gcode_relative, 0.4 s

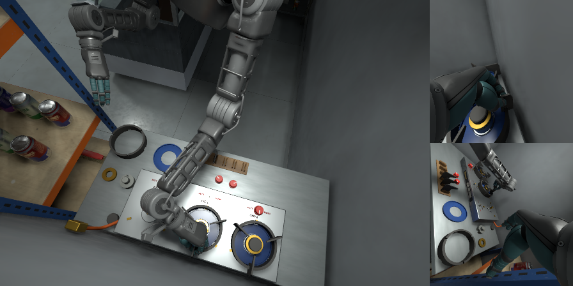R 435 -47 293, 41 2 -91, 30 94 15, 96, tips 15 -12 123, 21 106 124, 4 106 125, -13 107 122. L 548 550 160, 31 29 -90, 55 -83 -8, 0, tips 14 -41 123, 22 -55 125, 6 -55 125, -11 -43 56. Base. Camera 500 552 917, -31 -27 -91, -72 70 4

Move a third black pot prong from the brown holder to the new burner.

T2 G91 G1 X-0.4 Y0.1 Z-4.1
